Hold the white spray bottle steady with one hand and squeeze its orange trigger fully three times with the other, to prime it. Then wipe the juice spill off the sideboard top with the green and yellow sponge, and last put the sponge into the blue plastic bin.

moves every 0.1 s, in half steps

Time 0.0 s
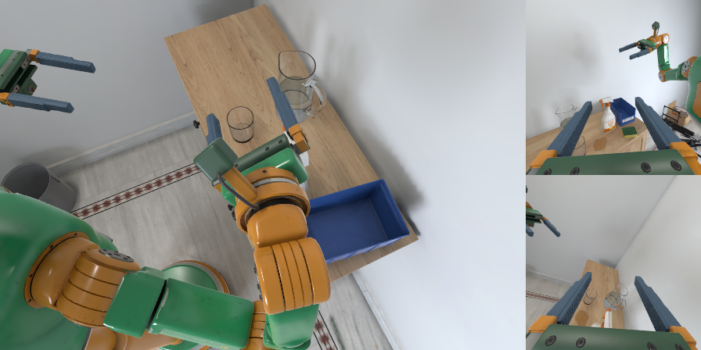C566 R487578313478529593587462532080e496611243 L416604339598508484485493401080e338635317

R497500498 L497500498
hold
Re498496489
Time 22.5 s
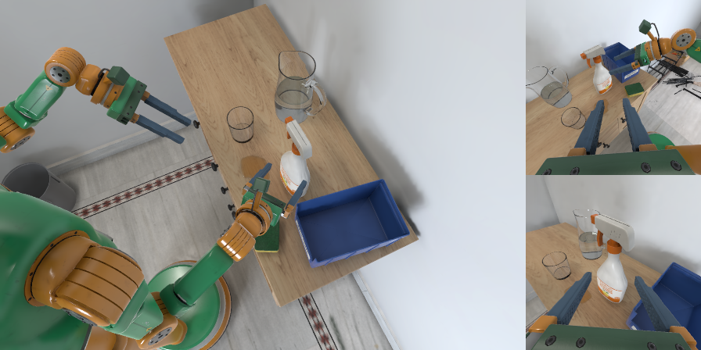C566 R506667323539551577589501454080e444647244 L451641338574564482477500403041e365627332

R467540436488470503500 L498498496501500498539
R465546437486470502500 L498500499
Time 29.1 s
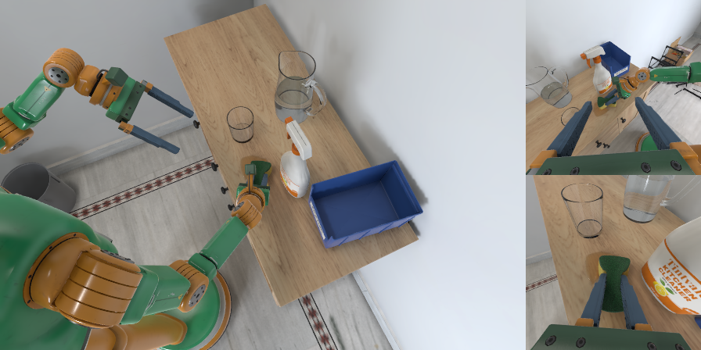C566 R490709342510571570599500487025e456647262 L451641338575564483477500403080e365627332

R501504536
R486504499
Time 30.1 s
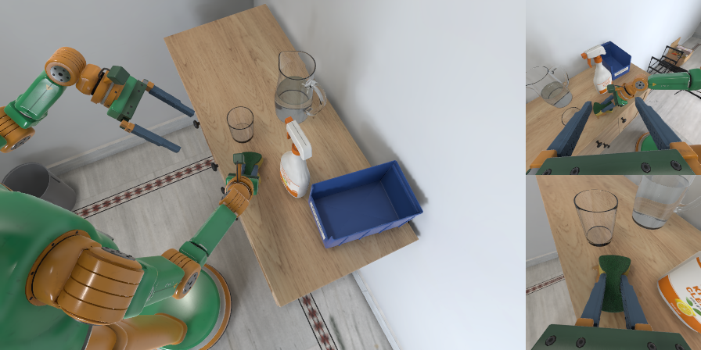C566 R482709348510571570599499487025e451648264 L451641339575564482477500403080e365627332

R478504516
R485504534
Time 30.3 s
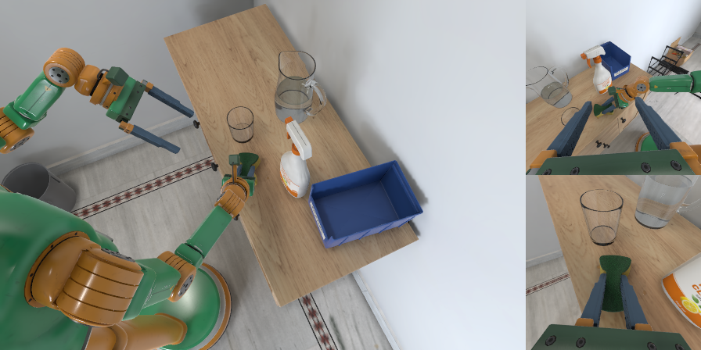C566 R480709349510571570599499487025e450648266 L451641338575564483477500403080e365627332

R491504536
R495504524
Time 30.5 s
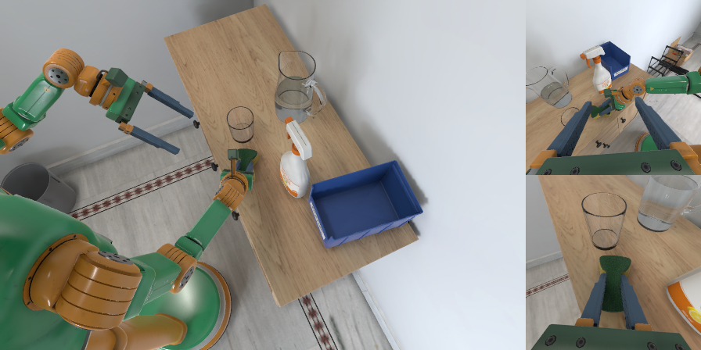C566 R479709353510571570599499487025e450647270 L451641338575564483477500403080e365627332

hold
hold
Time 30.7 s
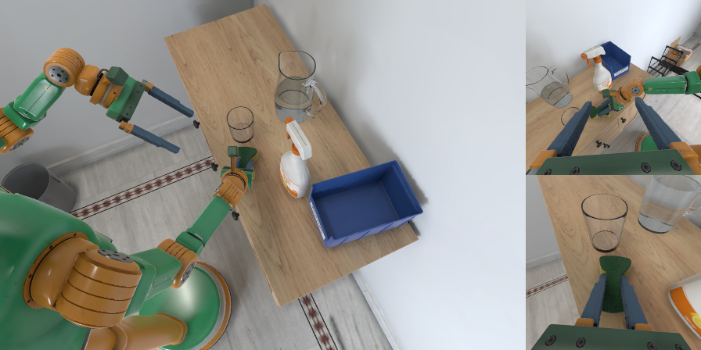C566 R479709354510571570599499487025e450647271 L451641338575564482477500403080e365627332

hold
R496482492
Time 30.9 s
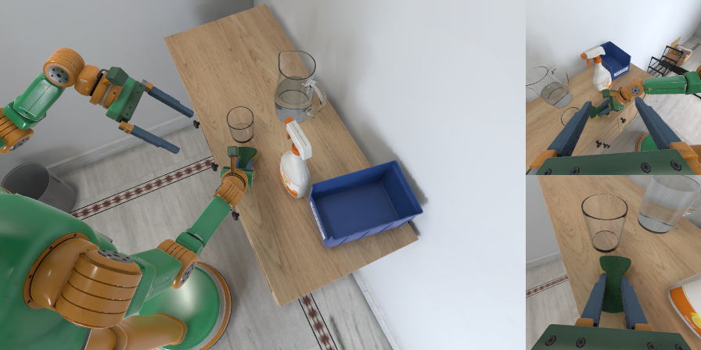C566 R479709354510571570599499487025e450647271 L451641338575564483477500403080e365627332

R494458481
R500444456502506501500
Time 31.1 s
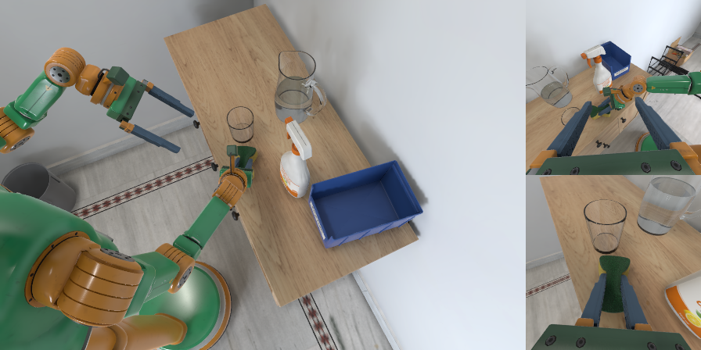C566 R478705352509571570599500487025e448648267 L451641339575564482477500403080e365627332

R509438427502512501500
R515442409500516500500
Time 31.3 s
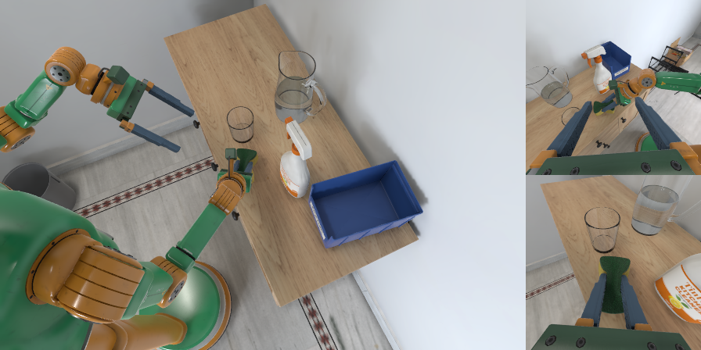C566 R479698345512571570599500483025e445649260 L451641339575564482477500403080e365627332

R521448404500520500500
R527452406500522500500
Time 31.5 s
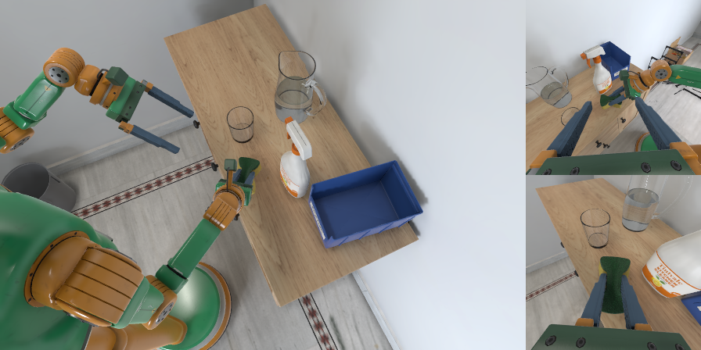C566 R481692335517571569597500476025e441648252 L451641338575564482477500403080e365627332

R536452410500522500500 L499500502
R549452417500526500500
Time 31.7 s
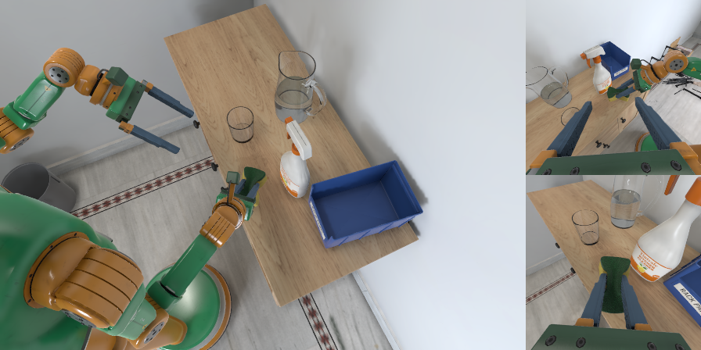C566 R485687325522570568595501468025e439647245 L451641338575564482477500403080e365627332

R561450423498528499500e494494478
R574452433498530499500
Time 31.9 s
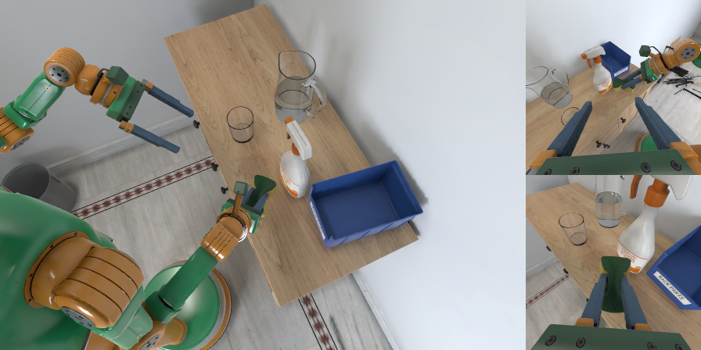C566 R492681317529571565591501459025e438646242 L451641338575564482477500403080e365627332

R583454444498534499500
R594458457498536499500
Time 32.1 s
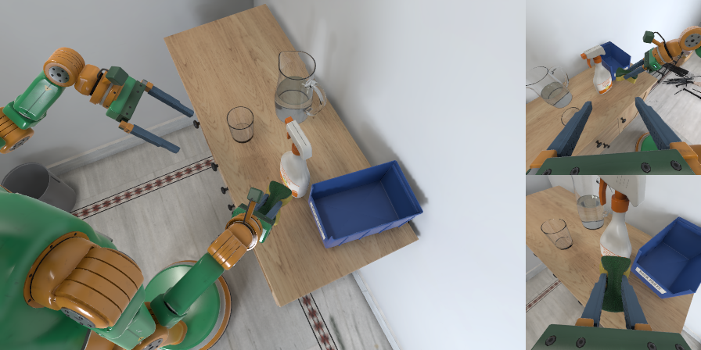C566 R501676311536571561586501448025e441647243 L451641338575564482477500403080e365627332

R602464468500536497500
R605472482500538497500
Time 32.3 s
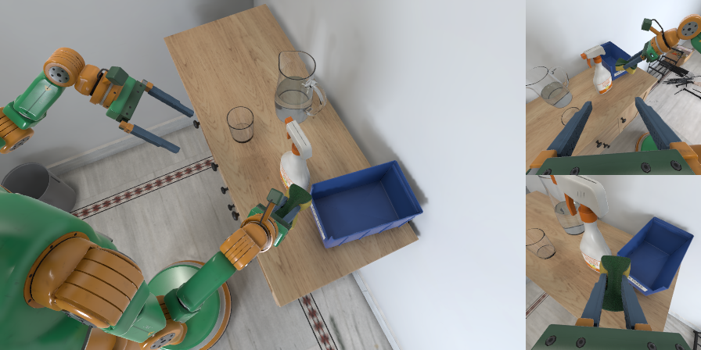C566 R512672308544571556578501438025e447648246 L451641338575564483477500403080e365627332

R605480495501538498500e592488506
R601488507501536498500e635456455
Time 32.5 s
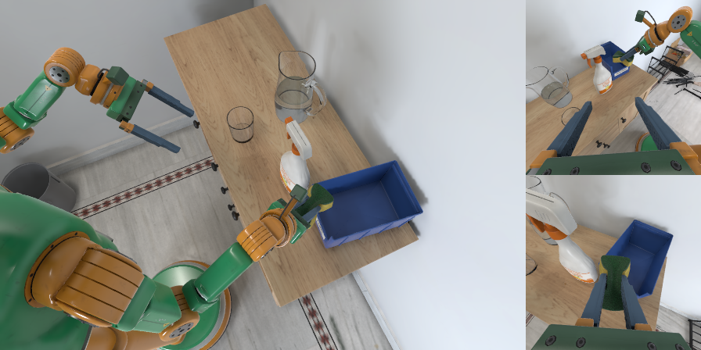C566 R524670308551571549568501427025e457647248 L451641339575564483477500403080e365627332

R597496514501532498500e644432459
R593502521501532498500e626426498
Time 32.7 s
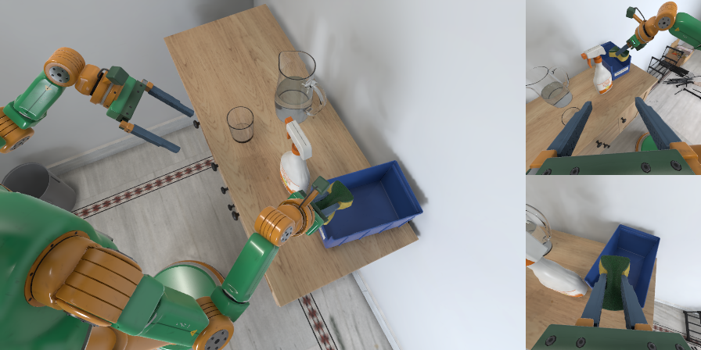C566 R535670310557571541558501419025e473640244 L451641338575564483477500403080e365627332

R595504525501532498500e599434541
R598506529500532500500e572444570
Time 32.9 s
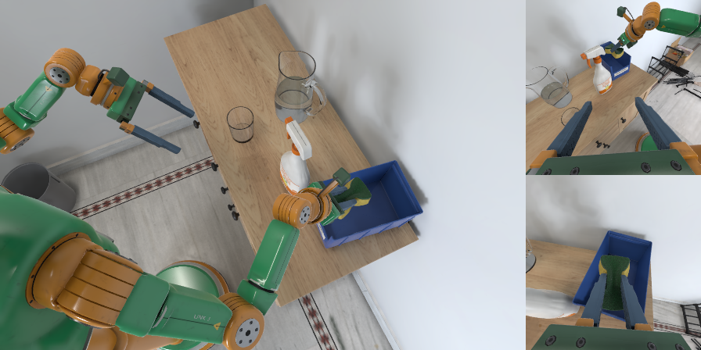C566 R546671313562571534548500412025e484633248 L451641338575564483477500403080e365627332

R595506530500532500500e550450591
R581500522500528497500e529456588
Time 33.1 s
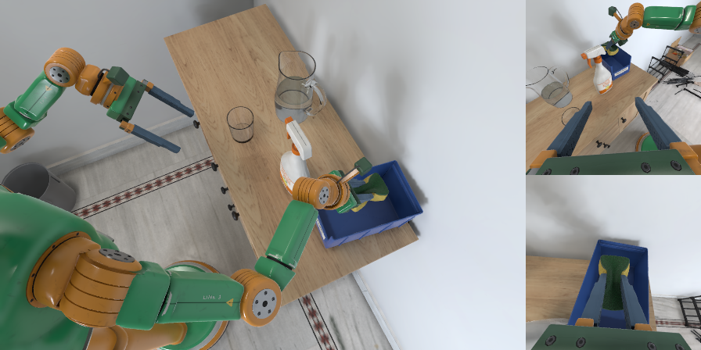C566 R557672316565572525536500407025e489627258 L451641338575564483477500403080e365627332

R561496515501520496500e515462578
R534494505501512498500e505476551
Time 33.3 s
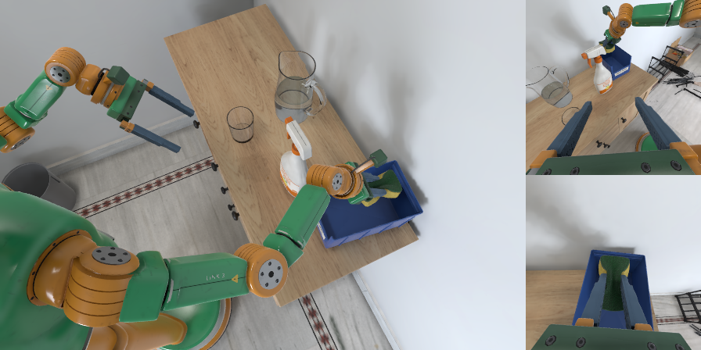C566 R564672318568571520528500404025e491623267 L451641339575564483477500403080e365627332

Re502490521
hold
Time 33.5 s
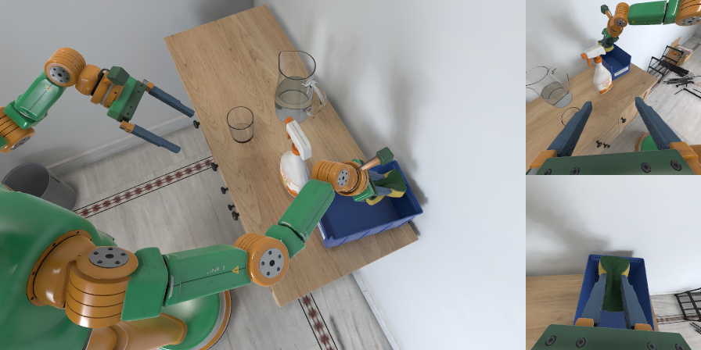C566 R566672318568571519526500403025e491622269 L451641338575564483477500403080e365627332

R497498498
hold
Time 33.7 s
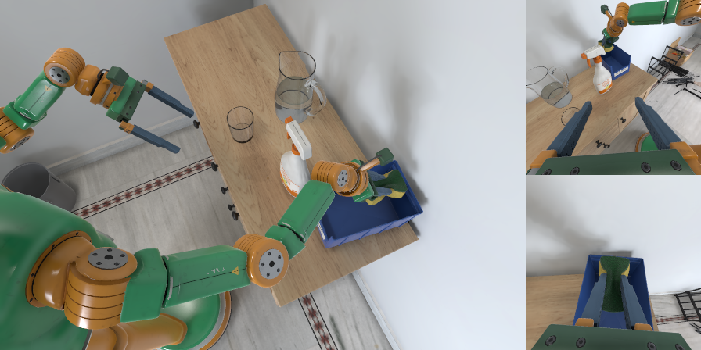C566 R566671318568571519526500403025e491622269 L451641338575564483477500403080e365627332

hold
hold
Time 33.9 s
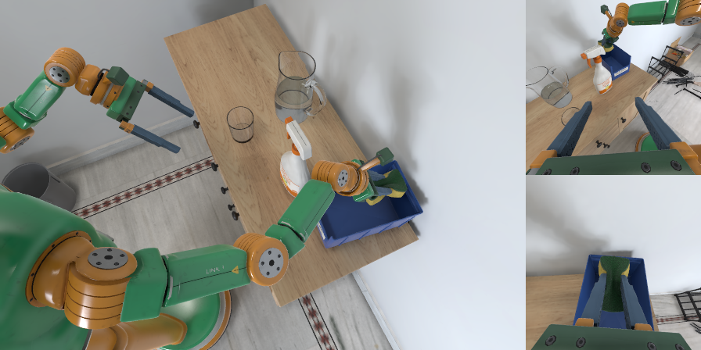C566 R566672318568571519526500403025e491622269 L451641338575564482477500403080e365627332

R497502498e500506503 L497504498e504504501
R495514496e500516503 L497516498e504516501
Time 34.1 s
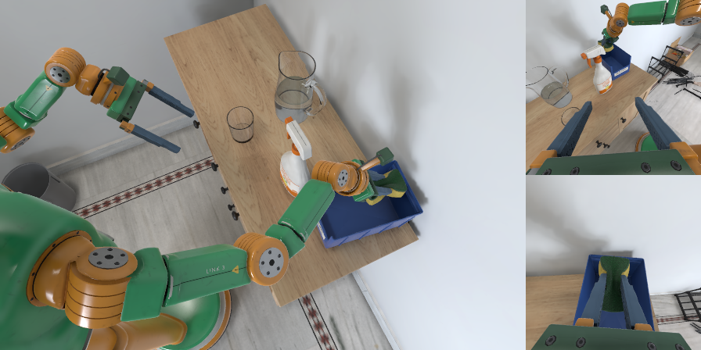C566 R566672318568571519526500403025e491622269 L451642338575564482477500403080e365628332

R495528496e499530504 L497528498e503528500
R497538498e498538506 L497540498e503538500
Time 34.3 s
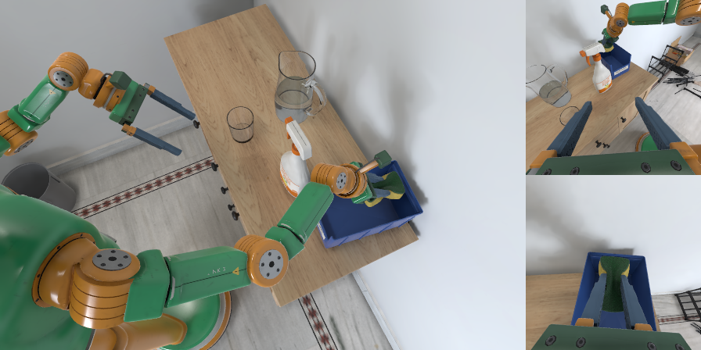C566 R566675318568571519526500403025e491625269 L451645338575564482477500403080e365631331

R497548500e497542508 L498550499e501544498
R496548499e497542508 L497550500e501544498
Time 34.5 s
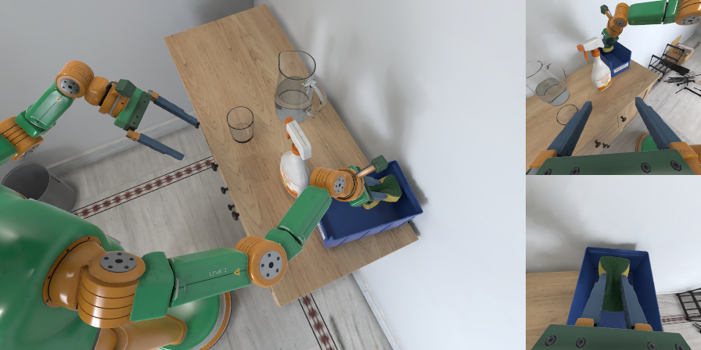C566 R566681318568571519526500403025e491630269 L451650338575564482477500403080e365636331

R497540498e499540504 L496542499e500540500
R497536498e500540503 L497538498e502538501
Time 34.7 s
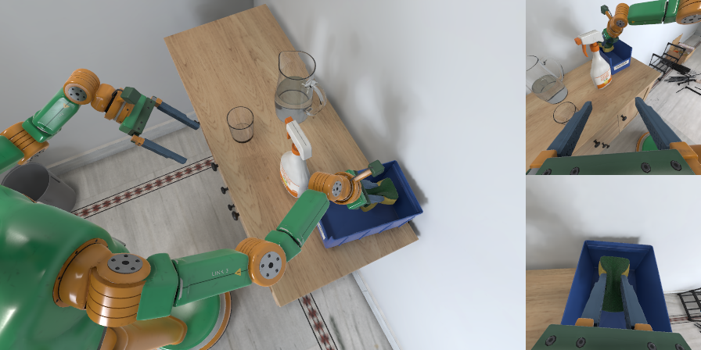C566 R566686318568571519526500403025e491635270 L451656338575564482477500403080e364641331

R497538498e499542504 L497542498e503540500
R497540498e499542504 L497542498e503542500
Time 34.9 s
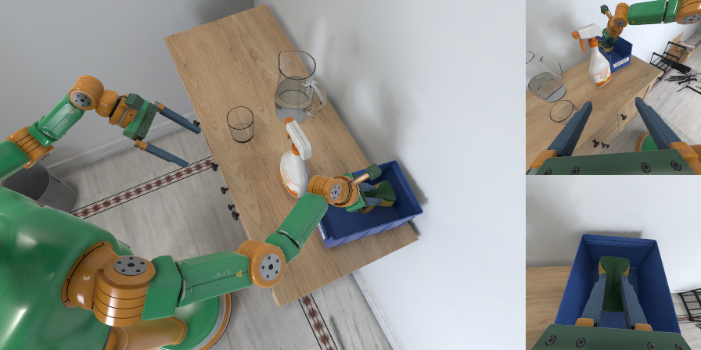C566 R566691318568571519526500403025e491640270 L451660338575564482477500403080e364645331

R497540498e499542504 L497542498e503542500
R496538499e500540503 L497538498e504540501
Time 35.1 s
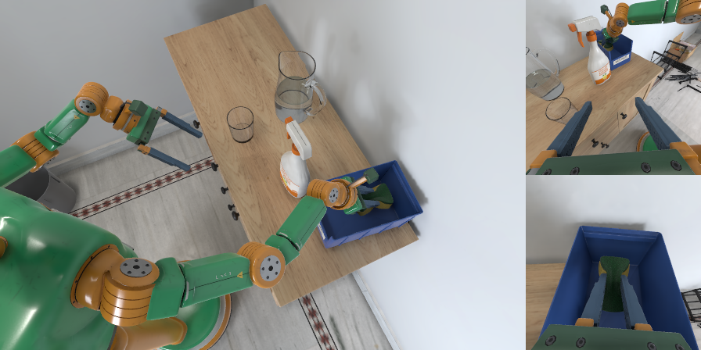C566 R566695318568571519526500403025e491644270 L451665338575564483477500403080e364650331

R494540498e500540503 L498540499e504540501
R497538498e499540504 L498540499e502538501
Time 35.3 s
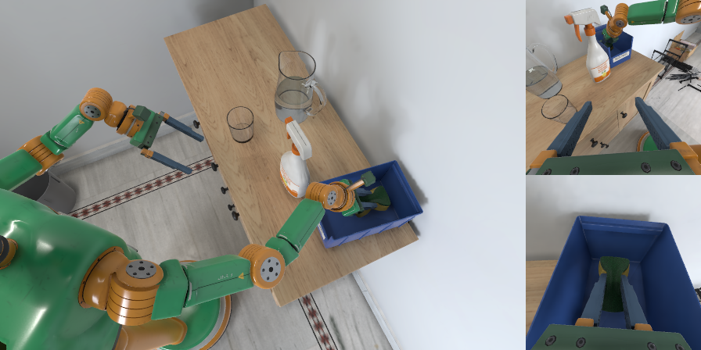C566 R566700318568571519526500403025e491649270 L451669338575564482477500403080e365655331

R497536498e499540504 L496538499e502538501
R497530498e502538501 L496532499e503536502
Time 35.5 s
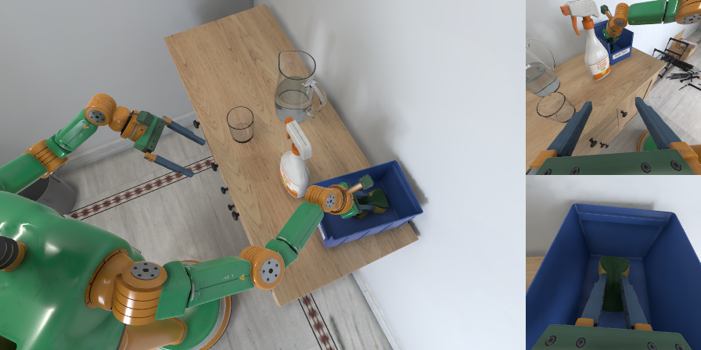C566 R566704318568571519526500403025e491653270 L451674338575564483477500403080e364659331

R497518498e501532498 L497520498e506528505
Re502516501 L498508499
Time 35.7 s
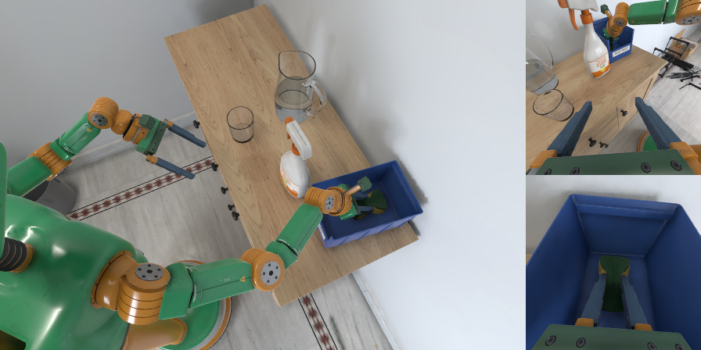C566 R566706318568571519526501403025e491657269 L451676338575564482477500403080e365662332

L498502499
hold
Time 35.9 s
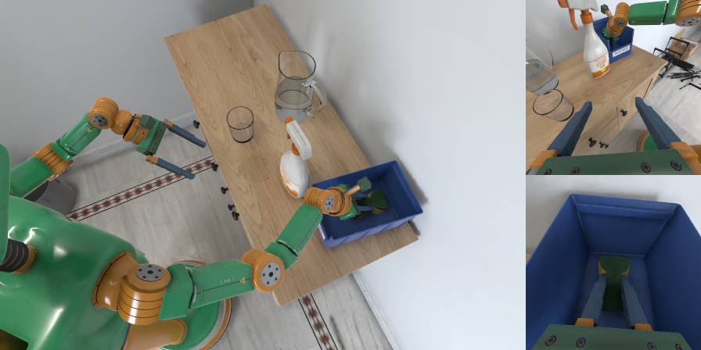C566 R566706318568571519526500403025e491657269 L451676338575564483477500403080e365663332

hold
hold
